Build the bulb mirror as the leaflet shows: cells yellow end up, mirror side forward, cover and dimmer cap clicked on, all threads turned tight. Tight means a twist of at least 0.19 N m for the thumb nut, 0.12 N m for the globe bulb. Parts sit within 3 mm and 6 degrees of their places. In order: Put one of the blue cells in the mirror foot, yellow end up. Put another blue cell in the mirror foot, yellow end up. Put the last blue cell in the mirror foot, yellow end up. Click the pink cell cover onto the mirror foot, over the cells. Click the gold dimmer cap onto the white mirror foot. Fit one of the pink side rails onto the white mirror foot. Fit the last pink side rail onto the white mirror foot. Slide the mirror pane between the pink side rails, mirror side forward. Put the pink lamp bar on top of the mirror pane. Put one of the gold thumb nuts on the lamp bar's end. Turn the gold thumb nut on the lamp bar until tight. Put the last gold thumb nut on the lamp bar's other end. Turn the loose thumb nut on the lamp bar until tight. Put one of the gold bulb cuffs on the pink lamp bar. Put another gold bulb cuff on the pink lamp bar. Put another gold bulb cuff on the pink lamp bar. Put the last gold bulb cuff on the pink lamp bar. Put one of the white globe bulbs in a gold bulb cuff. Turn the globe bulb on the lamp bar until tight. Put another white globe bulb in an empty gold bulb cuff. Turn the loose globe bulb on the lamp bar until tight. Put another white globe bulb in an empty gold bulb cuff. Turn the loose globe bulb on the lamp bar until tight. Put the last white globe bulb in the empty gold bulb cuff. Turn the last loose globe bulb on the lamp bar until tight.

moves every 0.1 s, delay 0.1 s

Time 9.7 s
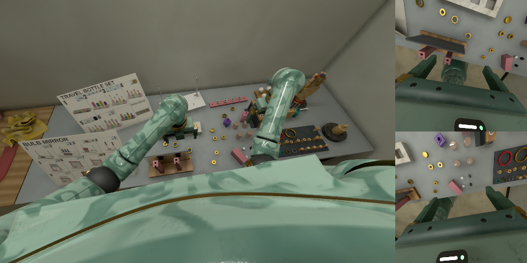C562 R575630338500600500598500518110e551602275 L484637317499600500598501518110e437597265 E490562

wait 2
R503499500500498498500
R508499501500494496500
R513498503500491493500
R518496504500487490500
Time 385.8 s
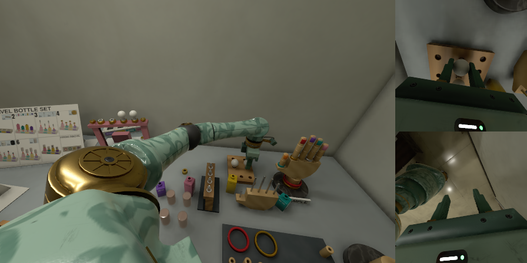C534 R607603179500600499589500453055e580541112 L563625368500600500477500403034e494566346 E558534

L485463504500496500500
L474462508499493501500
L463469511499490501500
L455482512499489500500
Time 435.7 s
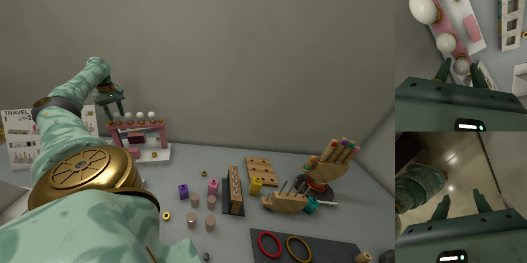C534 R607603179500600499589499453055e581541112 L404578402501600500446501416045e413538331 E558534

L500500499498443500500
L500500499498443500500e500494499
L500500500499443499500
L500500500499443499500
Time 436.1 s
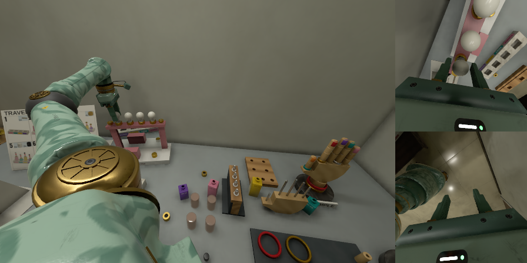C534 R607603179500600499589499453055e581541112 L405578401502600500529500404045e412534330 E558534

L499500499498443500500
L500500499499442500500
L500500500499443499500
L499499500499443499500
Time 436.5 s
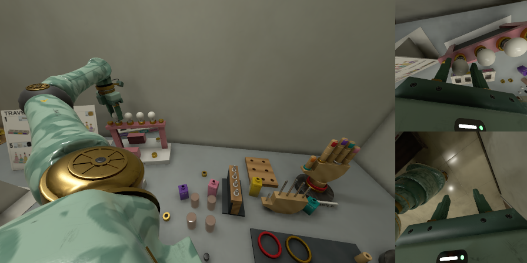C534 R607603179500600499589499453055e581541112 L405579401501600501592499460045e412530330 E558534

L500499500499443500500e502492500
L500500499498443500500
L500500499498443499500
L499500500499442499500
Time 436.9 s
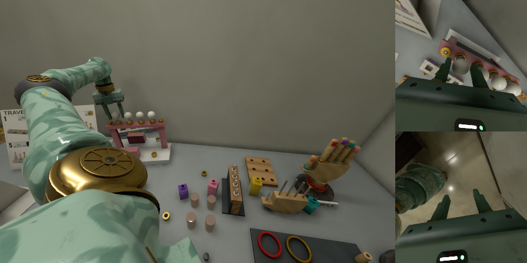C534 R607602179500600499589499454055e580541112 L404578401502600500590499544045e413525330 E558534

L500500500499443500500
L500500499499445500500
L500499500499452500500e501496499
L499499500499464500500
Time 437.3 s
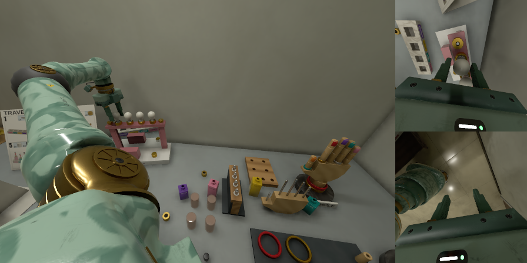C534 R607602179500600499589499453055e580541112 L404578401501600500527499596045e415520330 E558534

L500500500500480500500
hold
hold
hold
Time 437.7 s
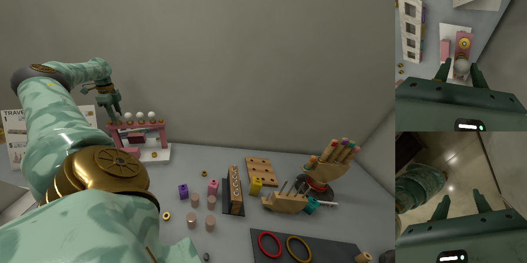C534 R607603179500600499589500453055e581541112 L405578401501600500502500600045e415519330 E558534

L499500500500500499460
L499500500500500500460
L500500499500503500465
L500500499500515500500
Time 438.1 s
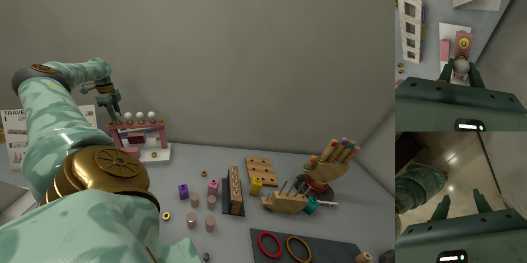C534 R607603179500600499589499453055e581541112 L404578402502600500502499600034e415520330 E558534

L500500499500528500500
L500499500501540500500
L500499500502547500500
L500499500502550500500
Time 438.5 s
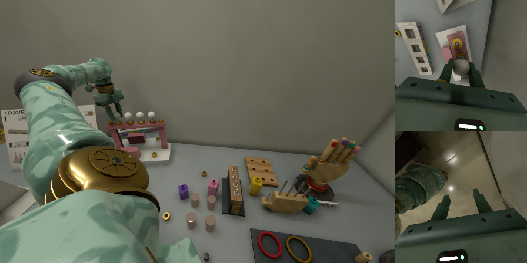C534 R607603179500600499589499453055e581541112 L405578401502600500547500588034e415522330 E558534

L500499500502551500500
L500499501502551499500
L501499501501551499500
L501498501501551499500
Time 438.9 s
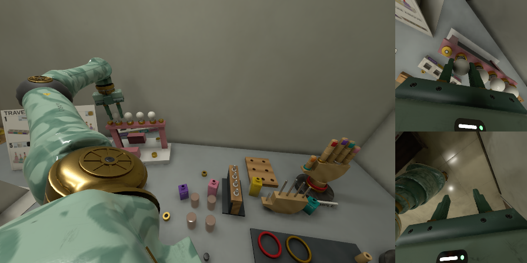C534 R607603179500600499589499453055e581541112 L404578401501600499595500531034e414526330 E558534

L501498500502551499500
L501498500502551500500
L501498500501551500500
L500498500501551500500
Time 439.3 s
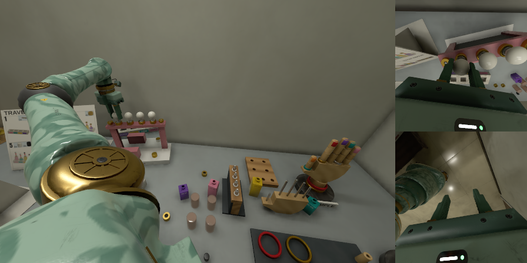C534 R607602179500600499589499453055e581541112 L404579401500600500590500456034e413529330 E558534

L501498500502551500500
L501498500502552500500
L501498500502552500500
L501498500502551500500
